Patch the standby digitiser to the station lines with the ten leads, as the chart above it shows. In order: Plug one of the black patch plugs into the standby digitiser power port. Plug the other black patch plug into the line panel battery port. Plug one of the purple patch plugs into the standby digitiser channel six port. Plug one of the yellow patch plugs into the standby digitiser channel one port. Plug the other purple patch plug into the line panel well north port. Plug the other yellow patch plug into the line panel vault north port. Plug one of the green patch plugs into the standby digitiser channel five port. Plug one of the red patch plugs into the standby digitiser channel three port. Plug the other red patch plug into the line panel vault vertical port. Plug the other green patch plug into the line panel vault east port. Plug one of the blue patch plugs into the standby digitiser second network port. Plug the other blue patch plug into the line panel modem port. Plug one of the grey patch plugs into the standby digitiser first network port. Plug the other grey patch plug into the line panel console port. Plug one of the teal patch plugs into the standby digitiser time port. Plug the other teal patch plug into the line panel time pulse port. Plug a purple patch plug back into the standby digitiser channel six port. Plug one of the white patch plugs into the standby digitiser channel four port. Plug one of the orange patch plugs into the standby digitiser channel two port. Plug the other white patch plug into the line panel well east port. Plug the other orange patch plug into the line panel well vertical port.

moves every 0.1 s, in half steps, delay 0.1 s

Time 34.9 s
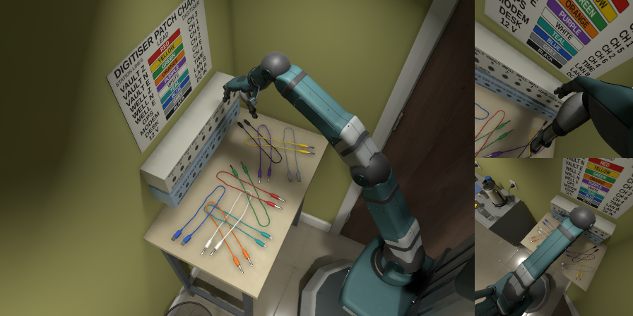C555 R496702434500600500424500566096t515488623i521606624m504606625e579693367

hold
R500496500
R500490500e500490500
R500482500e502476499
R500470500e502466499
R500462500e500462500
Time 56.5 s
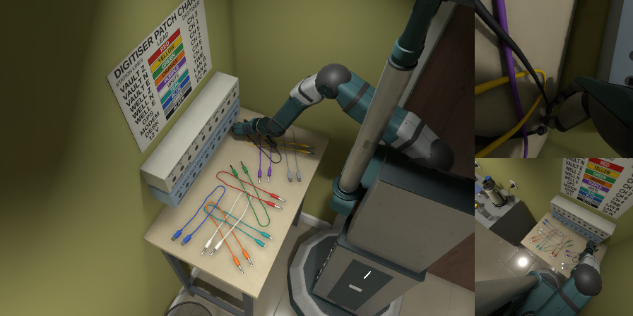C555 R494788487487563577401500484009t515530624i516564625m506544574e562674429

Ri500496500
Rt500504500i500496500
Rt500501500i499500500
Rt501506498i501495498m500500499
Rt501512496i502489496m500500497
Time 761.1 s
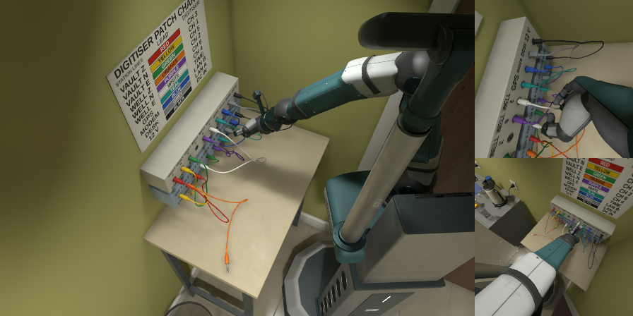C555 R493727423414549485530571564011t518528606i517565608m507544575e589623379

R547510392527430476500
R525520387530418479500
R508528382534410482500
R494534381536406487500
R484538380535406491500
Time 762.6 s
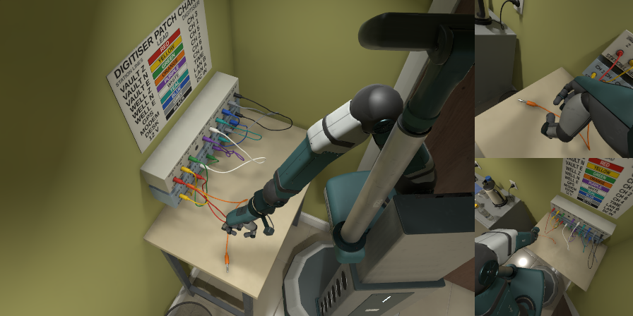C555 R491766350505598481402507516011t518528606i517565608m507544575e559637362

R465572474510478509500
R469568477510480509500
R475554483509484506500
R484536490505490505500
R493518494
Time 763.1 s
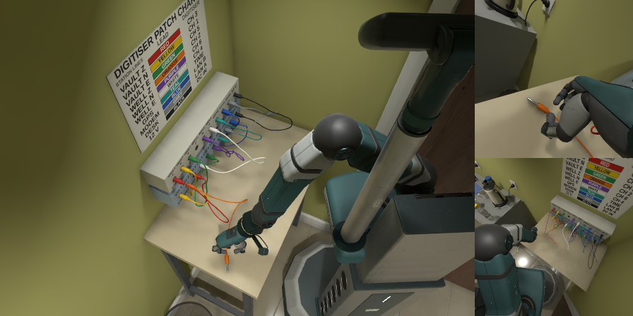C555 R483782345502600491400502498011t518528606i517565608m507544575e547649359

hold
hold
hold
R492514498504494501500
R485526496506490502500
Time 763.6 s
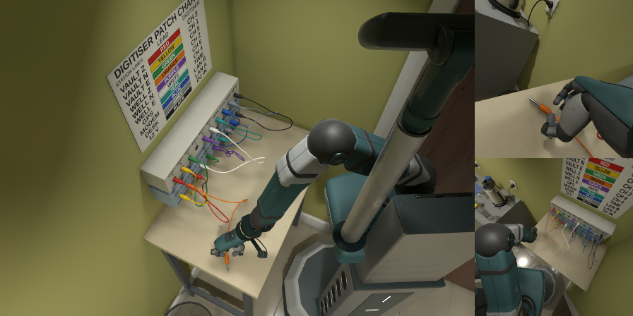C555 R482785344500600492400500496011t518528606i517565608m507544575e545651358

R488526497504494501500
R496520499502498501500
R502516501
R502514501
R500510500
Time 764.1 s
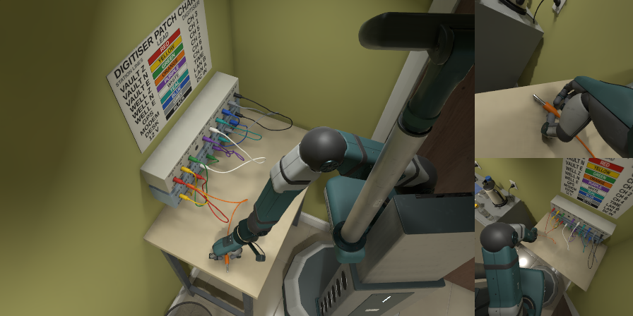C555 R480791344500600495400500492011t518528606i517565608m507544575e541656357

hold
hold
hold
Rt500505500i501495500
hold
Ri500495500
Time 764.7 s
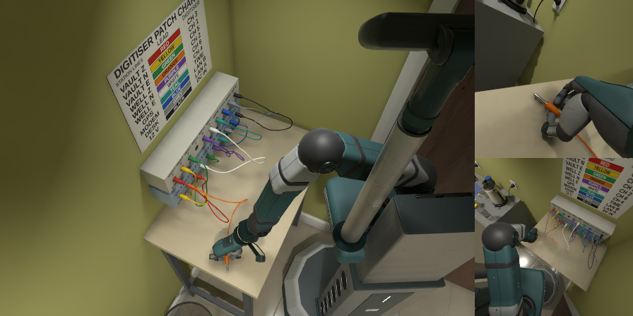C555 R480792344500600495400500492008t518530606i518563608m507544575e541657357

Ri500495500
Rt500501500i500495500
Rt500502500i500499500
Rt500499499i500499499m500500499
Rt501502498i501497498m500500497
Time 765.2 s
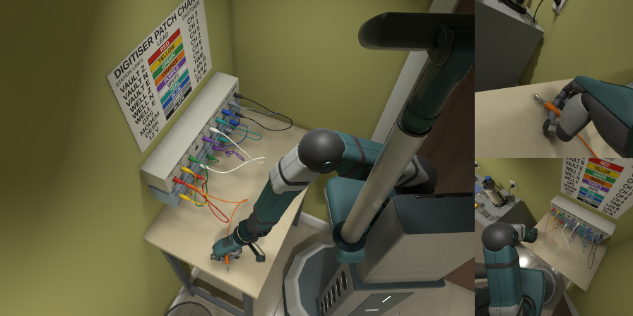C555 R480792344500600495400500492003t518533607i518559608m507544575e541657357

Rt501503498i501495497
Rm500500497
Rt500505498i501494498m500500497
Rm500500497
Rm500500497
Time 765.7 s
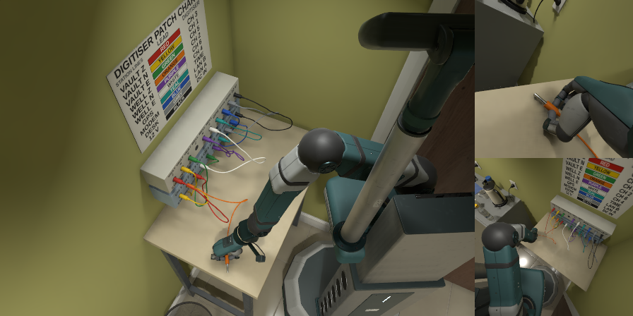C555 R480792344500600495400500492002t518534606i519557608m507544570e541657357

R499500502492510500500m500500497
R501500502477530500500m500500497
R501500502468542502500t500503499m500500497
R501502502464546505500i501495498m500500497
R503502503463544509500m500500497
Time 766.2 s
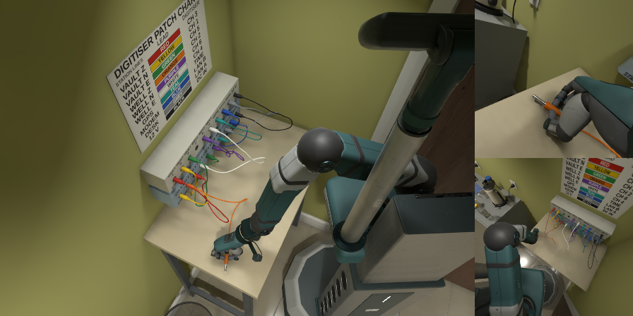C555 R480792343494596474402499520002t518534606i519557608m507544565e540658358

R503502503462542511500m500501498
R502504501461538515500
R502504501460536519500m500501499
R501504502461532523500
R501506502460530527500
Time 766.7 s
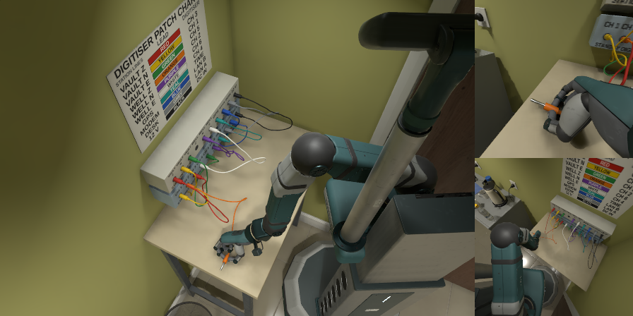C555 R479791343470581450414500551002t518534606i519557608m507545563e537663359

R502506501467522523500
R502504501484510512500
hold
hold
Rt501505498i501494497m500500501
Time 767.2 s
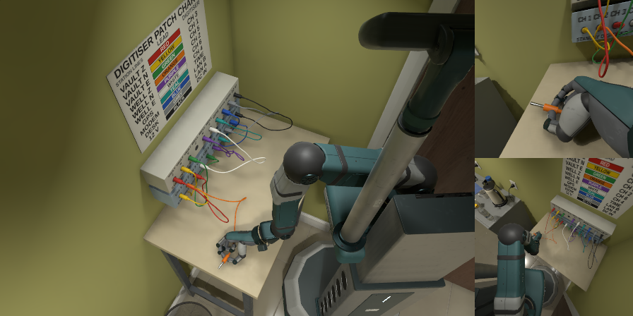C555 R479791343454566441421500562002t518534606i519557608m507545562e533671358

Rt501510495i501489493m500500502
Rt502516491i503484489
Rm499500500
Rt502517491i504484490m500500499
hold
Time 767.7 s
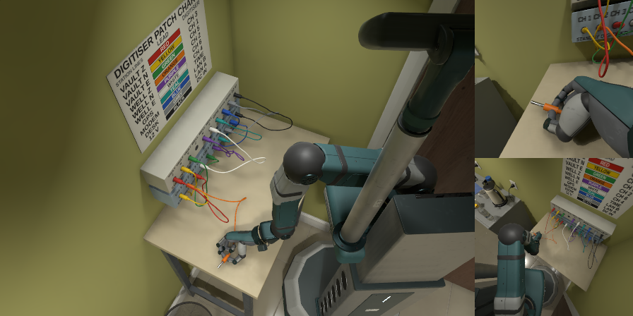C555 R479791343453566441421500562002t518534606i518557608m506545564e533671358

R502500501
R511494499501500496500
R523484500501500490500
R543468503500502484500
R560454507498504475500
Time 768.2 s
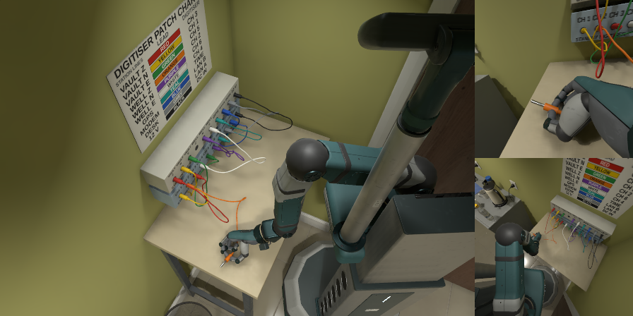C555 R483788343457568441421504562001t518534606i518557608m507545563e535667358

R572440519494512466500
R578428533490520460500
R575418546484530459500
R565412558479542460500
R548406570478552465500
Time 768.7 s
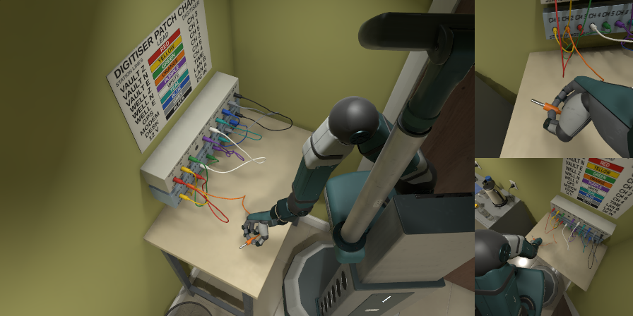C555 R502770351469574440441535573001t518534606i518557608m507545563e555640363

R529402578476558471500
R513404584477562476500
R500408587478562482500
R486414587481562487500
R473424588483558487500
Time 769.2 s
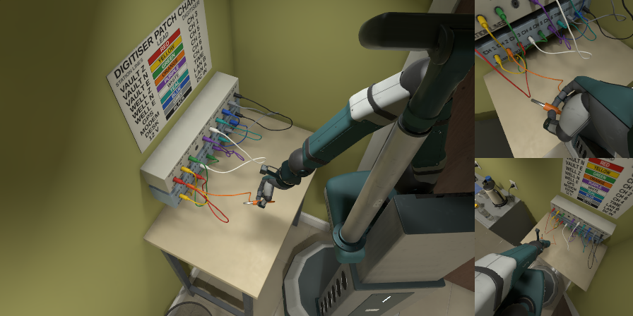C555 R507744373452569446497560580001t518534606i518557608m507545563e588623370

R458440584486550490500
R444456579489542495500
R434472572492532498500
R432486563494524498500
R434496555496518501500
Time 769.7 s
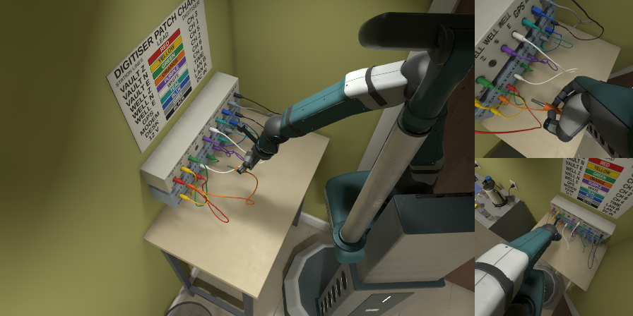C555 R492731393437567460531568566001t518534606i518557608m507545563e588623374

R436500547498514501500
R441502543498512501500
R448504540499510502500
R456506534499506502500
R463508530499506502500
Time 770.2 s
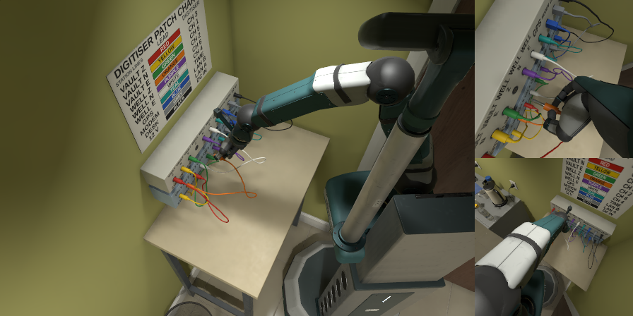C555 R475732405433566467538570561001t518534606i518557608m507545563e574629379

R473506524
R483504516
R492502506
hold
hold
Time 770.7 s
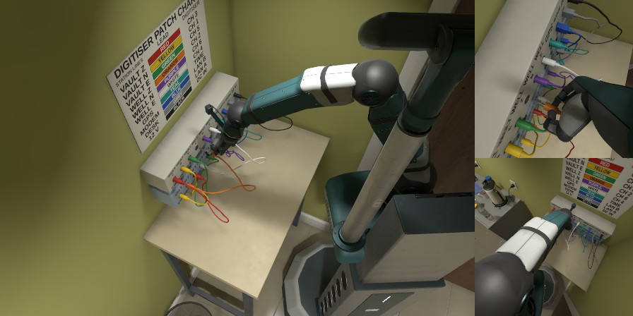C555 R470733409432566468539570560001t518534606i518557608m507545563e568633382

R502500501
hold
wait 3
R496498501
R490498499
R489498501
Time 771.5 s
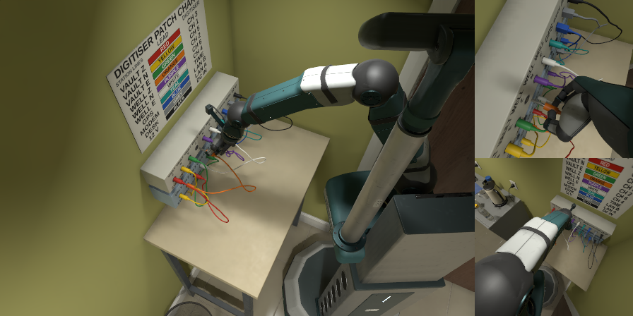C555 R469733410432566468539570560001t518534606i518557608m507545563e567633382

R488498505
R488498507
R490500508
R493498504
R495498503
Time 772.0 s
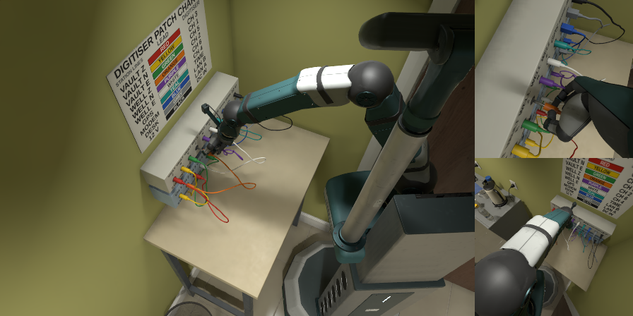C555 R467733410431566468539570560001t518534606i518557608m507545563e565634383

hold
hold
R495500503
R495502503499500502500
R495502505502506509500
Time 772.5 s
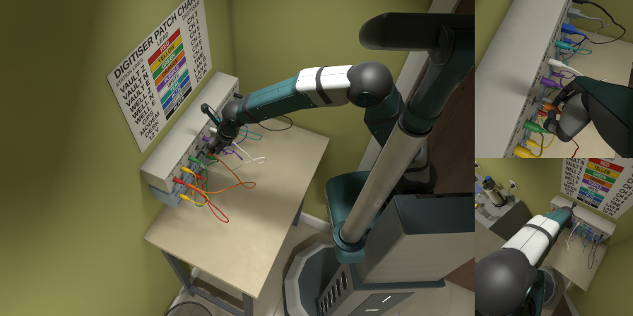C555 R466733411431565469539570559001t518534606i518557608m507545563e565634383

R495500505501512519500
R495500505500516523500
R495500505498516522500
R492500506496520524500
R493500504493524527500
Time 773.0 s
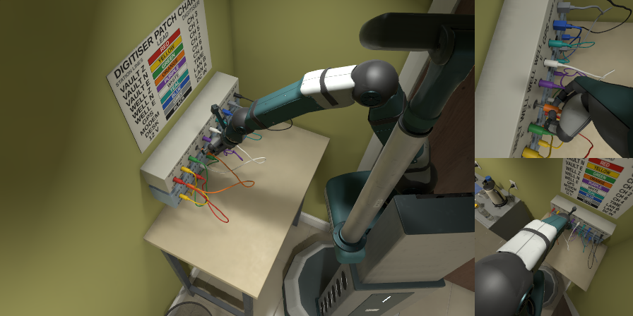C555 R465733412417552479534577554001t517534606i518557608m507545563e567633382

R493500504491526529500
R493500504489524526500
R493498504492516516500
Rt503517490i504483489
hold
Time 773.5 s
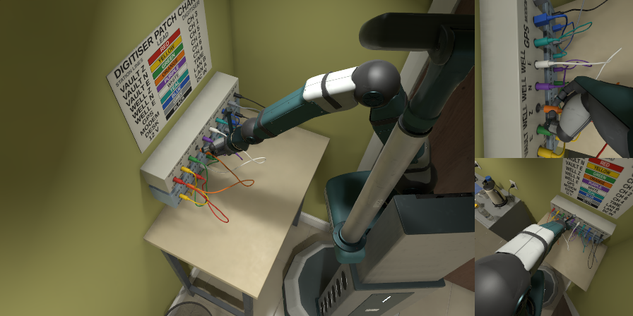C555 R464733413406533492527587542002t517534606i518557608m507545563e568632381

hold
R495498505
R492498506
R487498511
R482498512
R476498514
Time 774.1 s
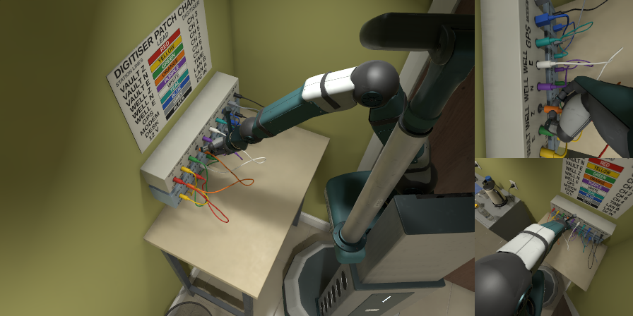C555 R463733413406533492527587542002t516534606i518557608m507545563e567633382

R474498514
R479500511
R485500509
hold
R486498507500500500500
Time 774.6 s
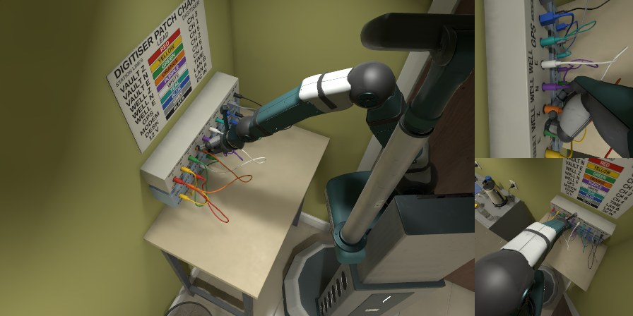C555 R461733414406533493527587542002t516534606i518557608m507545563e566634382

hold
R488500505
hold
hold
hold
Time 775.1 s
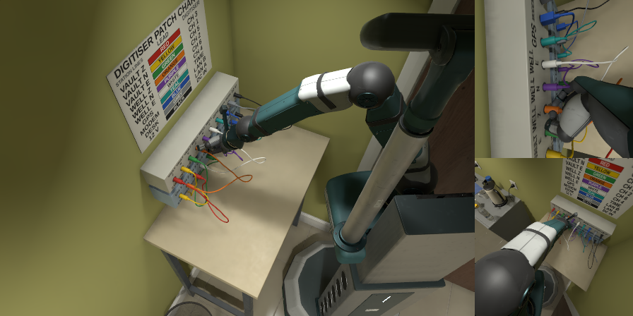C555 R460733415406533493527587541002t516534606i518557609m507545563e565634383

hold
R496500501
R502502499t503510494i502490493m500499503
Rt502500500i500502498m500499506
R504500499t501495500i499508499m500498509
R510498501t501493501i499509499m499499509
R518496501t500493501i499508500m499501509
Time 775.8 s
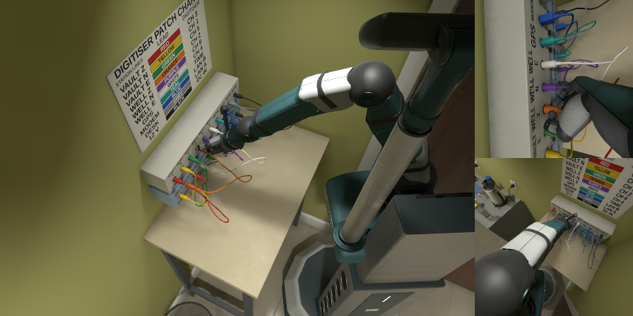C555 R461733415406533493527587541003t517533606i518560607m507543567e566633382

R530486495t500497500i499505500m499502508
R540478488t500500499i500501500
R545474487i500498500m500501500
R542476488500500500500m500500498
R525486492t500501500
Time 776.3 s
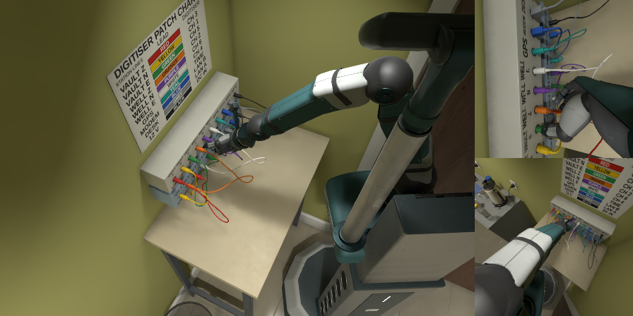C555 R470728413406533493527587542013t517527606i517568607m506544577e574629380

Rm500499498
Rm500500499
hold
hold
hold
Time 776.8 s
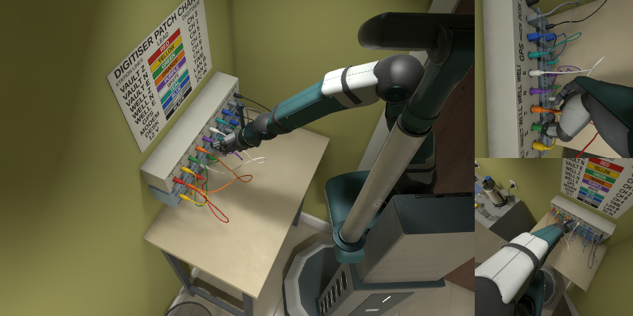C555 R473727412406533493527587542011t517529606i517566607m506544574e578627379

R521492489t499491501i499509500
R545484477502496501500t498490501i498511500
R574476461507488496500t498491501i499510500
R596468450513476489500t499495500
R603464446525458482500
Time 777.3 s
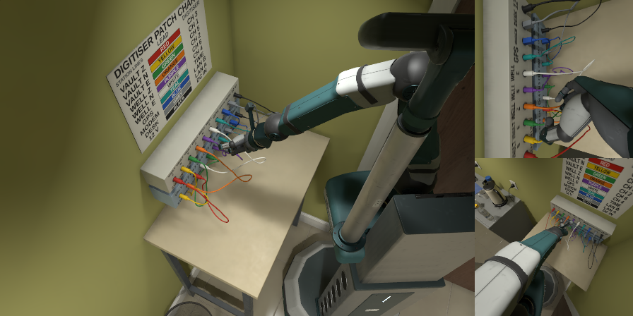C555 R482723407406534490526585545025t516520607i516576608m506544574e587623375

R600464448534442474500
R591466453539434471500
R577470458537432470500
R558478468529442476500
R537484478519460482500
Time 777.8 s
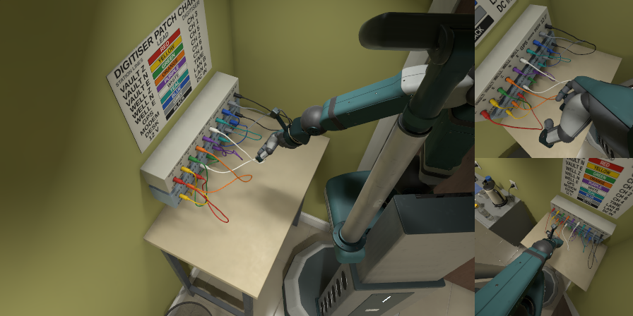C555 R509715393430560461510562578028t516517607i516577608m506544574e616620366

R518492488509478490500
hold
hold
hold
hold
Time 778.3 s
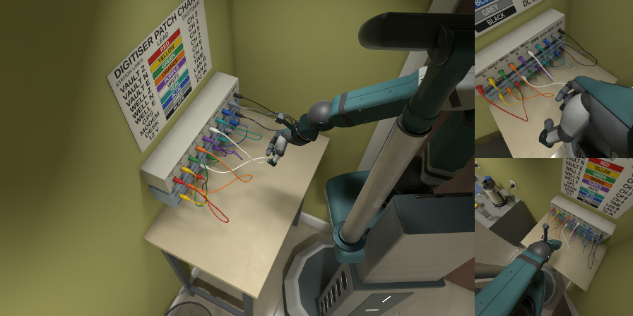C555 R515713390443569455499554584028t516517607i516577608m506544574e621620364

hold
hold
hold
hold
hold
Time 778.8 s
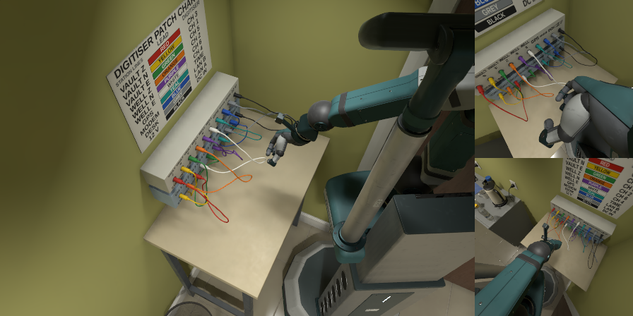C555 R515713390443569455499554584028t516517607i516577608m506544574e621620364

hold
hold
hold
hold
hold
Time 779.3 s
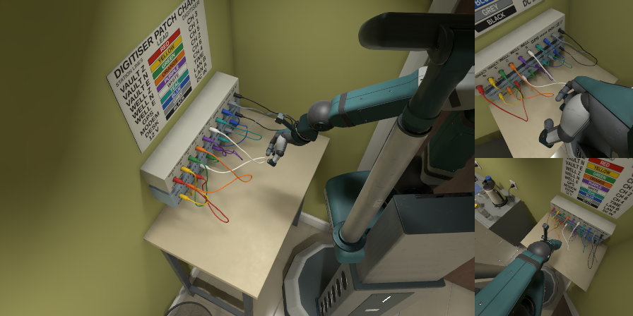C555 R515713390443569455499554584028t516517607i516577608m506544574e621620364

done
